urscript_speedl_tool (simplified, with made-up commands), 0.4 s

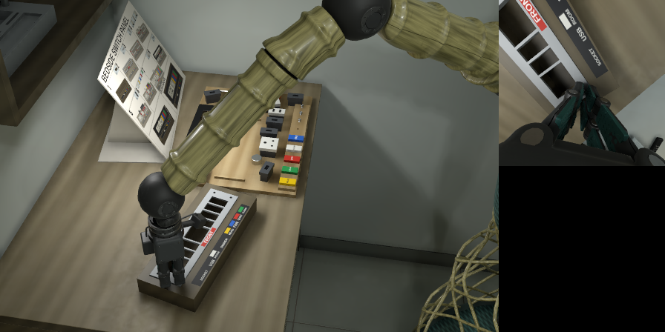R -161 1022 832, 0 100 0, 27 0 -96, 8. Base. Camera 1868, 0 65 76, 100 0 0

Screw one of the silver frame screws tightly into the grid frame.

speedl(in_tool([0.007, -0.017, 0.000, 0.00, -0.01, 2.09]), a=5)
rq_move(255)
set_base([0.000, 0.000, 0.000])
